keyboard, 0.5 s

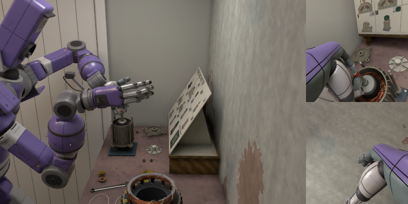R -49 257 861, 79 -18 59, 58 -10 -81, 96, tips 15 -12 123, 21 106 124, 4 106 125, -13 107 122. L -154 558 1325, 9 100 -2, -63 4 -77, 1, tips 18 -34 107, 19 -54 109, 7 -45 63, -10 -43 56. Base. Camera 747, 0 35 94, 100 0 0

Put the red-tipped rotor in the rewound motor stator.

L> d1 e4 x1 index 0 1 -1
